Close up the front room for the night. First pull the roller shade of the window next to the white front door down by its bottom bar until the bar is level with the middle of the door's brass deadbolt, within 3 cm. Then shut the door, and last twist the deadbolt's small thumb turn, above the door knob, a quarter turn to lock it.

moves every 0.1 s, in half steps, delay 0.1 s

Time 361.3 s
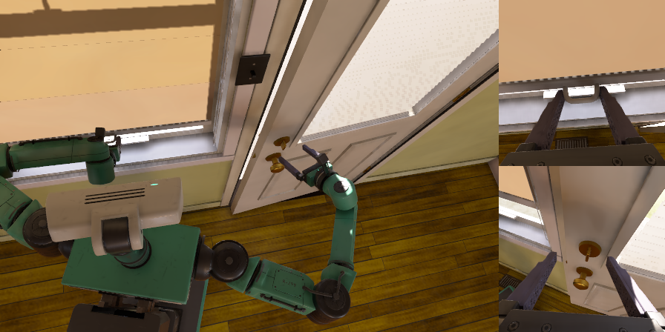C567 R567763369459556572587500550080e571722257 L422785381486570570598500520054e361723327

R485504548
R483506554
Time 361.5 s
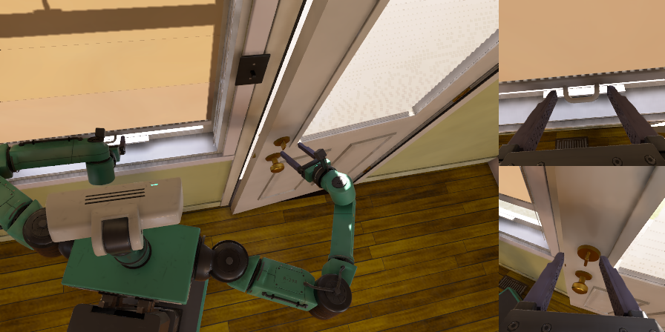C567 R565763373459556572587500550040e572722261 L421785381486570570598500520080e361723327

R484506557
R484504557501502498500 L499502502
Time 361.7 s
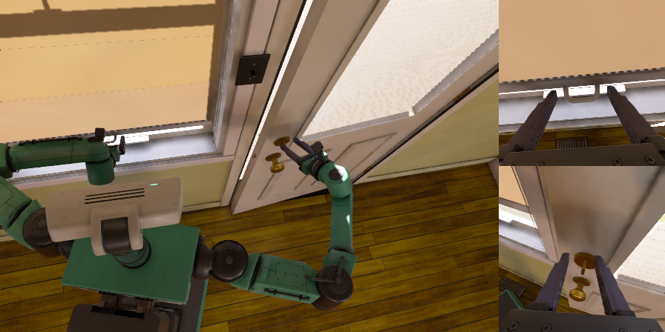C567 R564764379458556572587501550040e573722266 L421785381486570570598500520080e361723327

R482502555501504498500 L500508493
R481500557500506500500 L503518485
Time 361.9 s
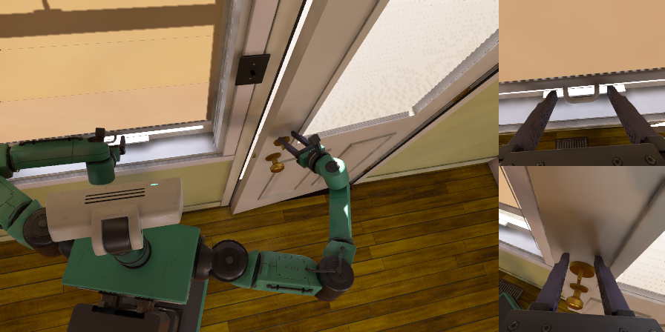C567 R562764384460556572587500549040e574721271 L422785380486570570598500520080e361724327

R480500566 L509534479
R481500564500504500500 L516542477
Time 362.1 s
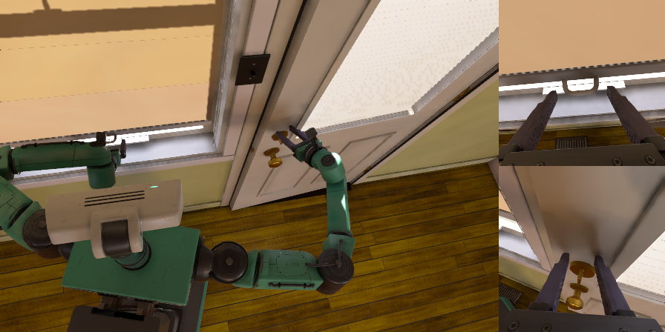C567 R561764391461556573588501547040e575721277 L423789377486570570598500520080e362725328

R483500554501504498500 L523544472
R484500549501504498500 L525546473
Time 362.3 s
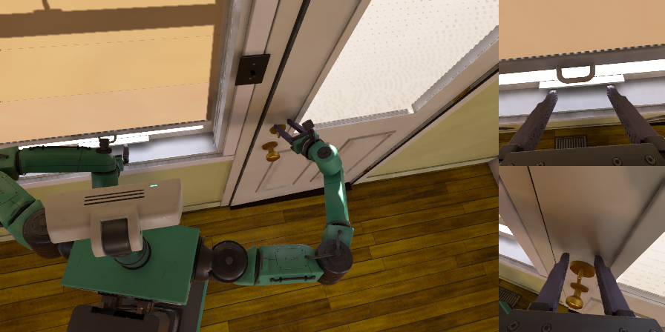C567 R560764395462556574589500545040e574721281 L425793374486570570598500520080e364728331

R487500544 L525546481
R487500537 L523540484
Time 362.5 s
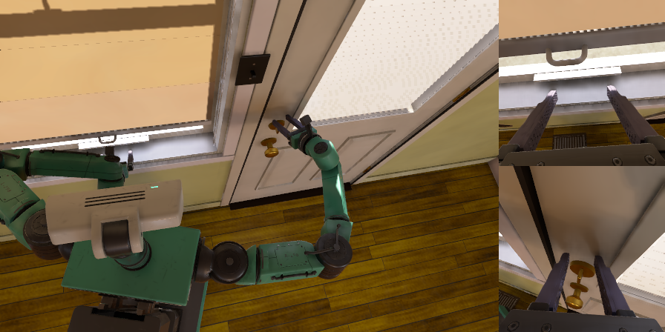C567 R559764399463556574590500544040e574721284 L428798371486570570598500520080e368731334

R491500525502500501500 L519530489
L513522494
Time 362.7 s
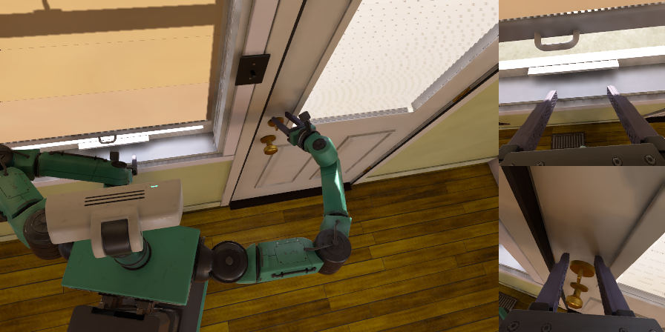C567 R559764400464556574590500544039e574721285 L431801369486570570598500520080e371734337

L504514501
L498508506
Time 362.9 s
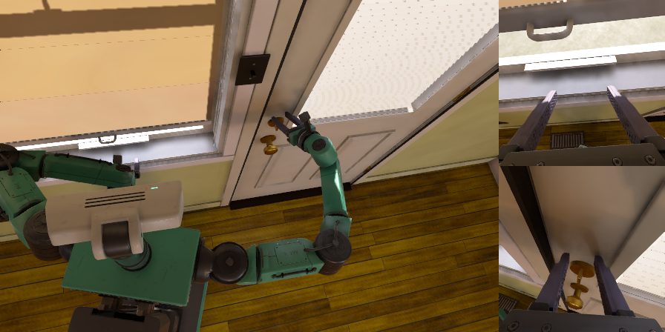C567 R559764400464556575590501543039e574721285 L432802368486570570598500520080e372735337

hold
hold
hold
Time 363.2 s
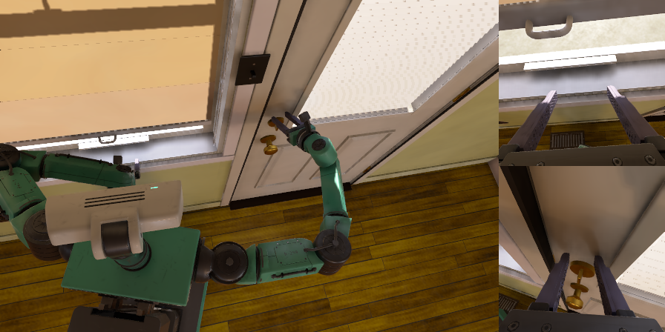C567 R559764400464556575590501543039e574721285 L431802368486570570598500520080e372735337

hold
R491500518 L498504511
L497506512
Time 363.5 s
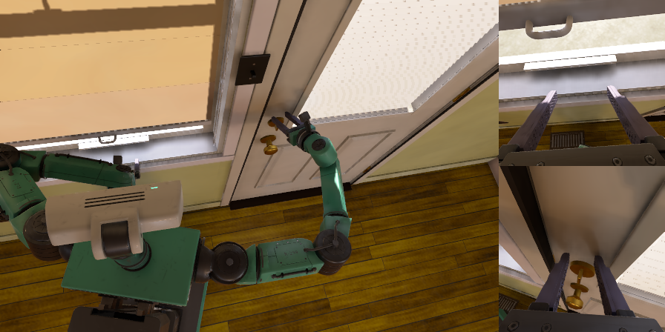C567 R559764400464556575590501543039e574721285 L431802368486570570598500520080e372735337

L497506512
hold
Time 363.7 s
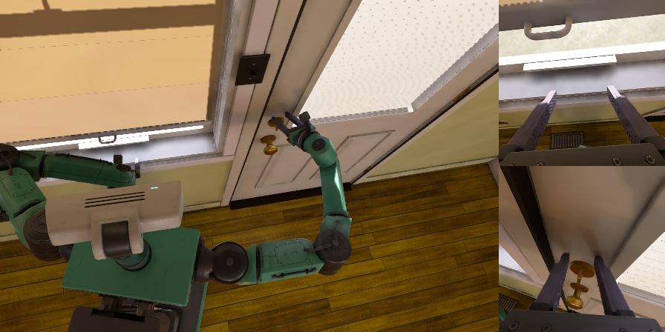C567 R559764400464556575590501543039e574721285 L431803369486570570598500520080e372735337

hold
R496504502503502499489
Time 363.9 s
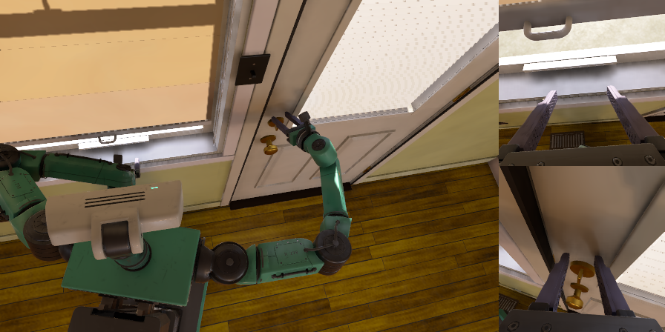C567 R559764400464556575590501543039e574721285 L431803369486570570598500520080e372735337

R500508486504508501500
R506522470504514501500
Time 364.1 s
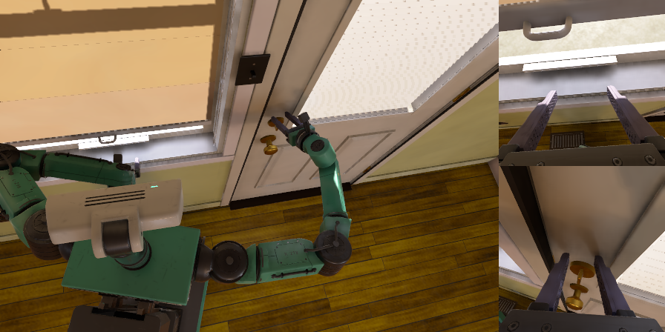C567 R558765400466555576592500540040e574721282 L431803370486570570598500520080e372735337

R508532460506518502500
R508544467506520502500 L499498497500500500500
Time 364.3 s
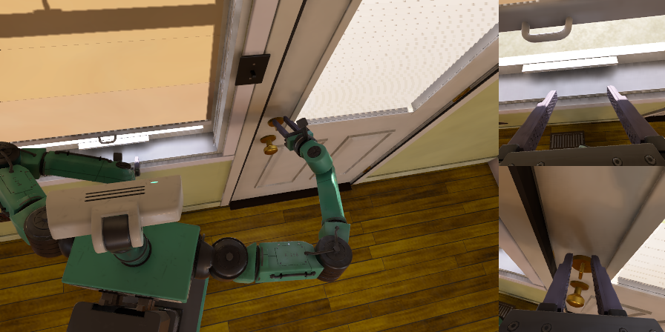C567 R559769396471553580594500534028e574722277 L431803370486570570598500520080e372735337

R503548485506518502500
R499536504503514502500
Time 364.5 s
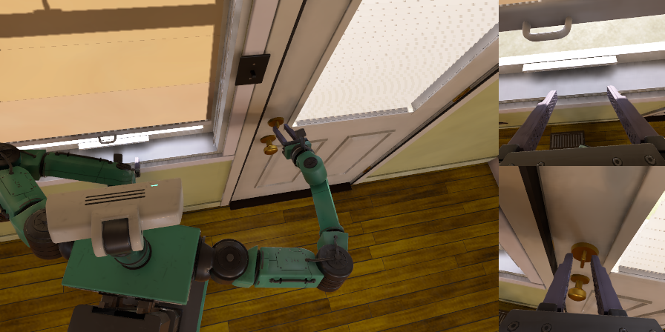C567 R560774393476551583596500528028e574722275 L431803369486570570598500520080e372735337

R497522512502510501500
R496512514 L497500501
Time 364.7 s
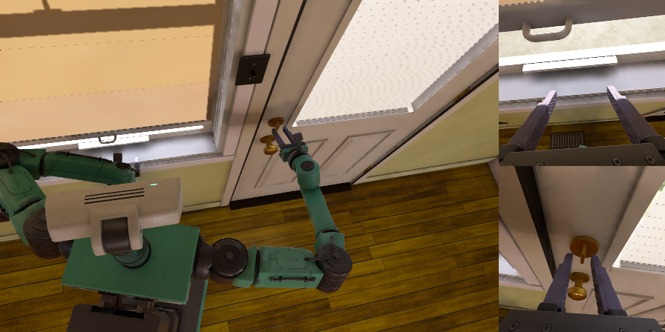C567 R560776395479550584597500524028e574723275 L431803370486571569598500520080e372735337

R496508514501506498500
R496506514503506499500
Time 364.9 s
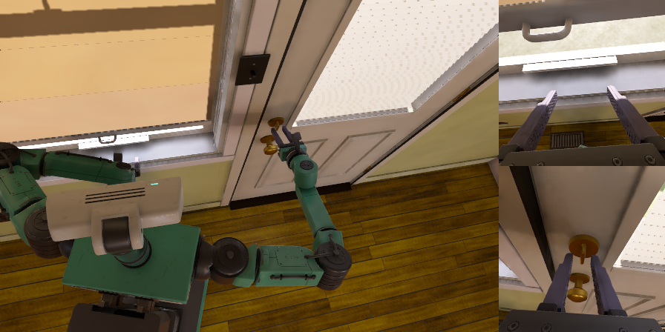C567 R560777396481550584598500522028e574723277 L431803370486571569598500520080e372735337

R494510513502506501500
R494508516
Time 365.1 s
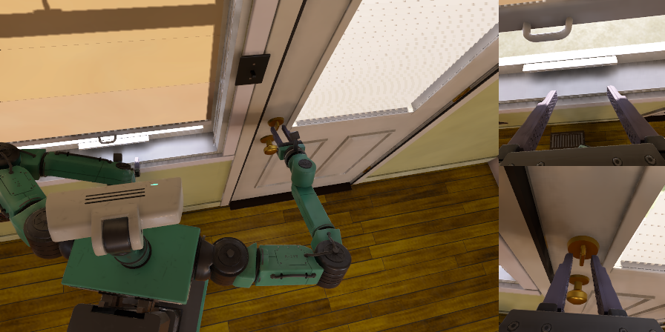C567 R560779397482550585598500520028e574724278 L431803370486571569598500520080e372735337

R496502517
hold
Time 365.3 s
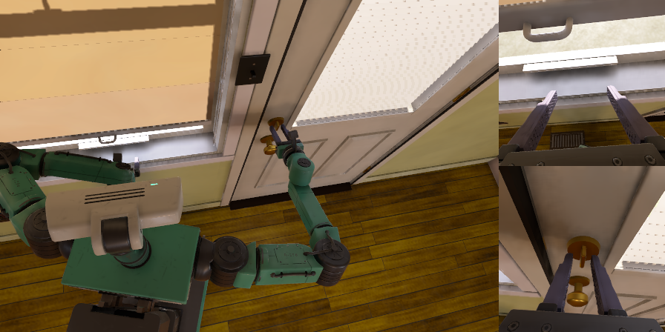C567 R559779399483550585598500520028e574725279 L431803370486571569598500520080e372735337

R498498503
hold
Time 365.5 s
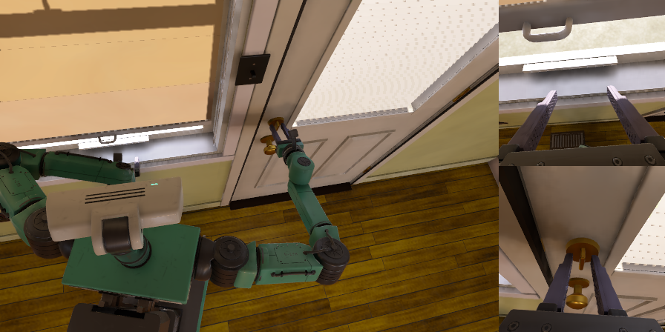C567 R559779399483550585598500520028e574725279 L431803370486571569598500520080e372735337

R497498501500500500472
hold
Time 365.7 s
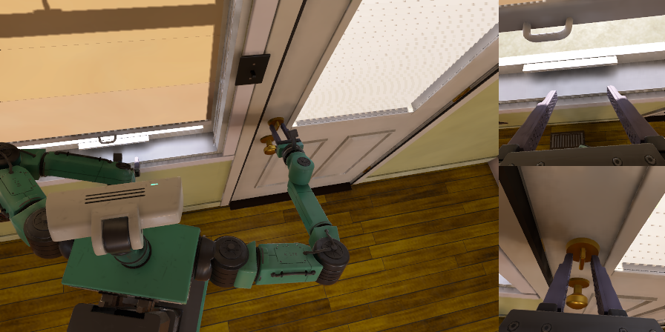C567 R559779399483549585598500520028e574725279 L431803370486571569598500520080e372735337

hold
hold
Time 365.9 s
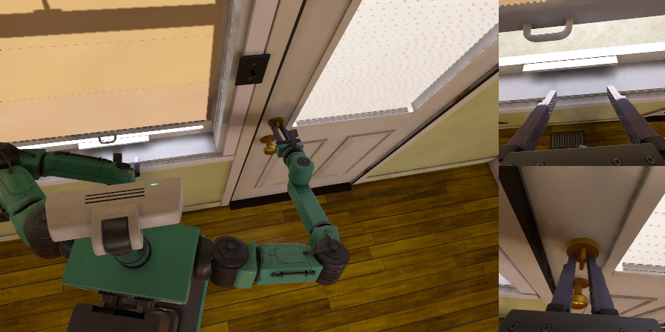C567 R560779399483549585598500519007e574725279 L431803370486571569598500520080e372735337

hold
hold
R496498502501498491500
